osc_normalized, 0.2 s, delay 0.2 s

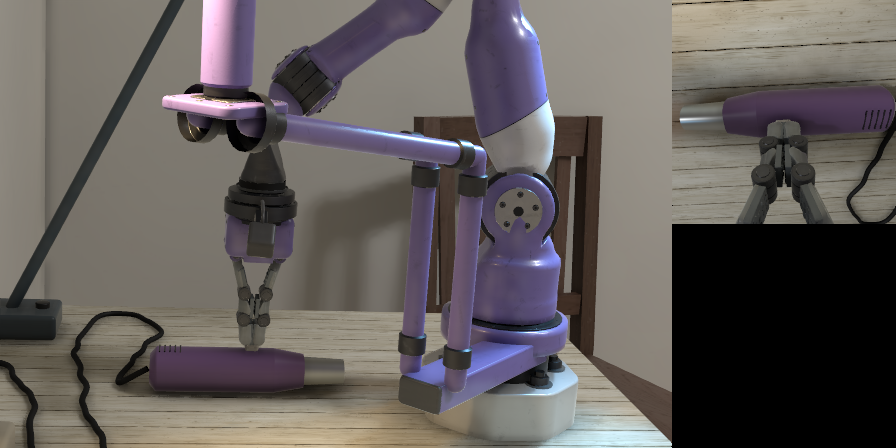R 204 131 62, 2 1 -100, 70 71 2, 0. Camera -487 921 407, 59 -78 -22, -79 -61 6

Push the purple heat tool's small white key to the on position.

[-0.001, 0.000, 0.205, 0.004, 0.011, -0.001, 0.02]
